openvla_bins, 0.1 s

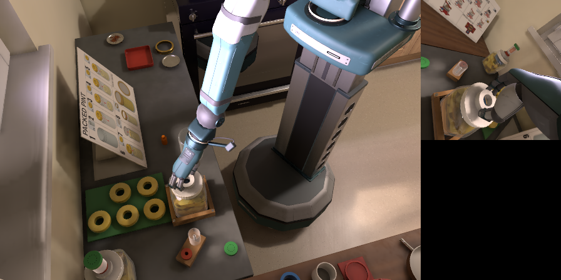R -73 118 988, -6 51 86, -65 63 -42, 41, tips 14 19 124, 24 75 126, 6 75 125. Base. Camera 1828, -2 -57 -82

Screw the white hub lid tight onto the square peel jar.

128 128 128 125 133 131 71 128 128 128 128 128 128 128 128 128 128 128 128
